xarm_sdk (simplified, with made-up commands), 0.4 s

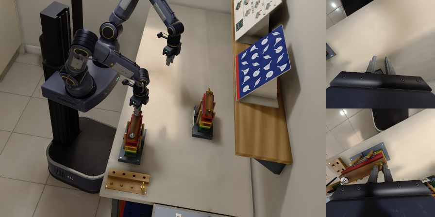R 411 -189 201, 0 0 -100, 8 100 0, 16. L 430 202 242, 0 0 -100, 26 96 0, 24. Base. Camera 822 -1353 1535, -16 67 -72, 92 36 13
right.set_servo_cartesian([410.7, -188.9, 201.1, -179.9, -0.1, 175.2])
right.set_gripper_position(125)
left.set_servo_cartesian([429.7, 202.0, 241.5, 179.9, 0.0, 164.7])
left.set_gripper_position(182)
base.move(0.0, 0.0, 0.0)

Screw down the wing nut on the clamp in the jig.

right.set_servo_cartesian([410.5, -188.9, 200.6, -180.0, -0.1, 121.7])
right.set_gripper_position(137)
left.set_servo_cartesian([429.7, 202.0, 241.6, 179.8, 0.1, 164.7])
